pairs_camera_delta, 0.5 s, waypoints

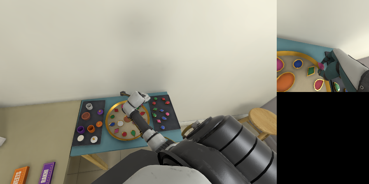R 21 86 868, -1 64 77, 43 -69 58, 9, tips 16 30 124, 15 64 125, 7 45 62, -10 42 56, -22 41 51. Base. Head -36 50. Camera 1547, 0 -64 -77

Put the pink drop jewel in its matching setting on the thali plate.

position x=-128 y=+4 z=+12 rotation rx=+0.3 ry=+15.9 rz=+18.3 grip=-9 thumb thumb_x=+1 thumb_y=+13 thumb_z=-4 index index_x=+2 index_y=-13 index_z=-4 middle middle_x=+0 middle_y=+0 middle_z=+0 ring ring_x=+0 ring_y=+0 ring_z=+0 little little_x=+1 little_y=-1 little_z=+0 | base forward=+0 left=+0 turn_left=+0.0
